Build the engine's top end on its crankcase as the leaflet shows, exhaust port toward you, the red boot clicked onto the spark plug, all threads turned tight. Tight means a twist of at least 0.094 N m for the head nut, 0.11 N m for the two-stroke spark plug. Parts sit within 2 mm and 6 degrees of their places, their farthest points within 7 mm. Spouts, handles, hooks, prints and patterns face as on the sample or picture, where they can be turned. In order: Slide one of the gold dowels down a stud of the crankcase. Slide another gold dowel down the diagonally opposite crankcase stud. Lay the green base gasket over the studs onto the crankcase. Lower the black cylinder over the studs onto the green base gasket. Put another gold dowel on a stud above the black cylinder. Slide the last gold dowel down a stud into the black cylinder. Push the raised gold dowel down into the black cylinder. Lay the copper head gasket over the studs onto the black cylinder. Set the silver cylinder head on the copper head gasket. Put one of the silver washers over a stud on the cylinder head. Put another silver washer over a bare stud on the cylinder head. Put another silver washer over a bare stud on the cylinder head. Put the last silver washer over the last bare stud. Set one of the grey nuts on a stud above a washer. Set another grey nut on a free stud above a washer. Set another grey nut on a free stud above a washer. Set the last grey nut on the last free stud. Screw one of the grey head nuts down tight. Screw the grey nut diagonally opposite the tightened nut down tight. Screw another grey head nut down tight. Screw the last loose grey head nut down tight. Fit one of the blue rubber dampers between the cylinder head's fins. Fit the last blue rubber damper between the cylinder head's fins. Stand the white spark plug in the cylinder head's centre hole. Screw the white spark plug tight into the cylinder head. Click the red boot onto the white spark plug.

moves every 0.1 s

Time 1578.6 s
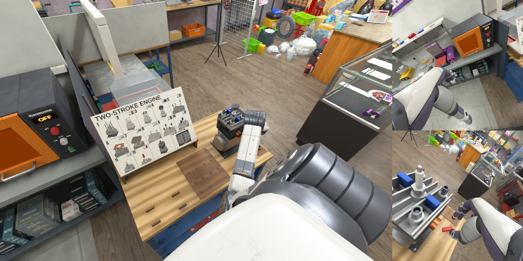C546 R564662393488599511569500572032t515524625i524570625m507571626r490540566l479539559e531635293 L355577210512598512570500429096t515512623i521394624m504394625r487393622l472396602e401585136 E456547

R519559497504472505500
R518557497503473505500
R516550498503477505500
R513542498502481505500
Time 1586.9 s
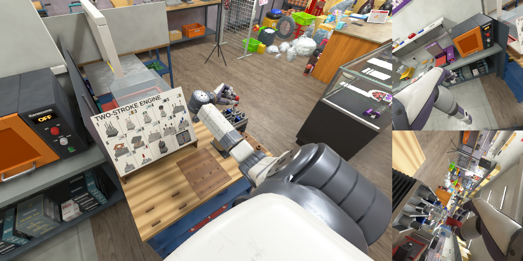C546 R542623412594532507492502600014t515533624i523562625m506563625r490543556l478542551e547621321 L355577210512598512570500429096t515512623i521394624m504394625r487393622l472396602e401585136 E456547

R499506499502500497500
R499506499502500497500
R500506500
R500507500
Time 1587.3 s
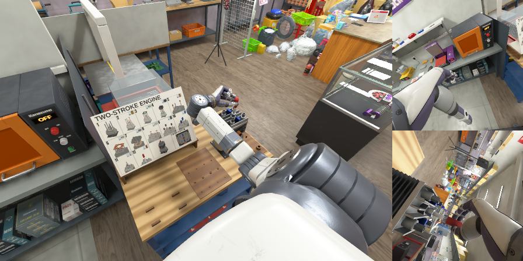C546 R542625412596528508492499600014t515533624i523562625m506563625r490543556l478542551e547622320 L355577210512598512570500429096t515512623i521394624m504394625r487393622l472396602e401585136 E456547

R500507500
R500507500
R500506500
R500507500
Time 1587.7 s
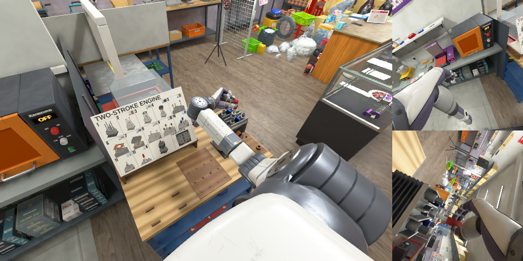C546 R542628412596528508492499600014t515533624i523562625m506563625r490543556l478542551e547622319 L355577210512598512570500429096t515512623i521394624m504394625r487393622l472396602e401585136 E456547

R500507500
R500507500
R500506500
R500506500
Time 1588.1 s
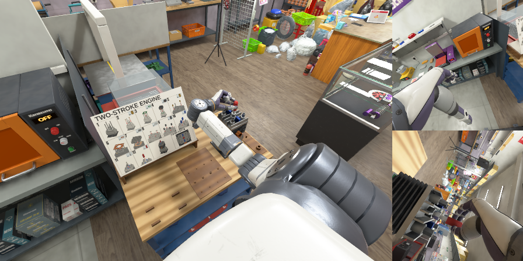C546 R542630412596528508492499600014t515533624i523562625m506563625r490543556l478542551e547623319 L355577210512598512570500429096t515512623i521394624m504394625r487393622l472396602e401585136 E456547

R500506500
R500507500
R500506500
R500506500
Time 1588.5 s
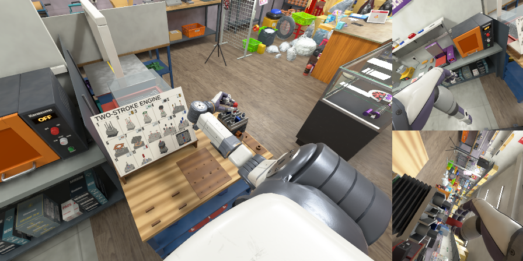C546 R542633412596528508492499600014t514533624i523562625m506563625r490543556l478542551e547623319 L355577210512598512570500429096t515512623i521394624m504394625r487393622l472396602e401585136 E456547

hold
R500500500t502512497i499494498m500494498
Rt503512497m500493498
hold
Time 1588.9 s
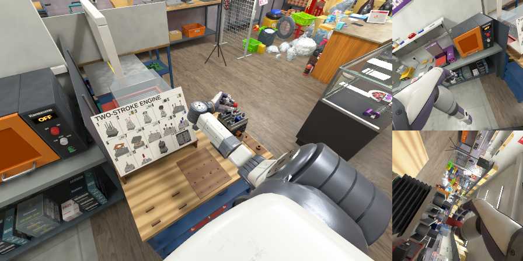C546 R542633412596528508492499600014t514533625i523562625m506562625r490543556l478542551e546623319 L355577210512598512570500429096t515512623i521394624m504394625r487393622l472396602e401585136 E456547

Rt503513496
hold
hold
Rt502516495i499493498m500492497r500500501
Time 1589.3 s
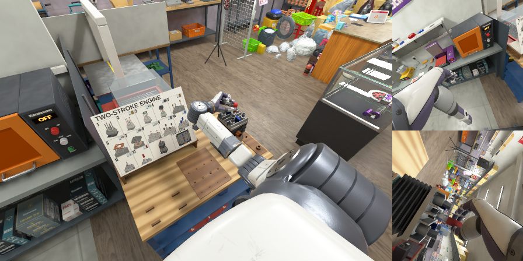C546 R542633412596528508492499600014t515533624i523562625m506562626r490543556l478542551e547623319 L355577210512598512570500429096t515512623i521394624m504394625r487393622l472396602e401585136 E456547

Rt504529488i498486495m499486493r500499501l500500501
R500503500t507542477i497479491m499479489
R500506500t508548470i497475488m498475486
R500509500t507543475i497478490m497478488r500501499l500500499
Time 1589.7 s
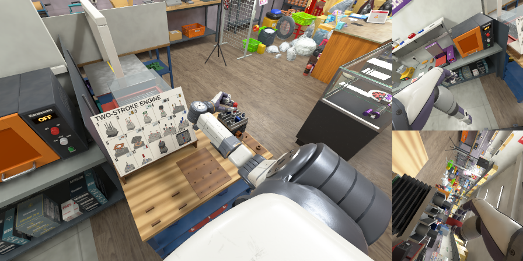C546 R542633412596528508492499600012t515534624i523561625m510562625r490542557l478542552e546623319 L355577210512598512570500429096t515512623i521394624m504394625r487393622l472396602e401585136 E456547

R500512500t509547470i498476488m495475486
R500513501t511551465i499472486m497473484
R500514501t513552462i499471485m498471482
Rt513552461i499472486m498472483
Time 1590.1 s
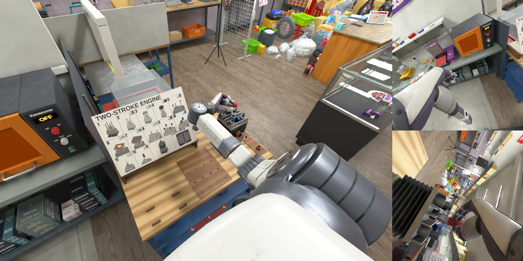C546 R542634413596528508492498600011t511535624i521561625m506562625r490543556l478542551e546623320 L355577210512598513570500429096t515512623i521394624m504394625r487393622l472396602e401585137 E456547

R501514500
hold
hold
R501514501498500503500
R501515501498500506500
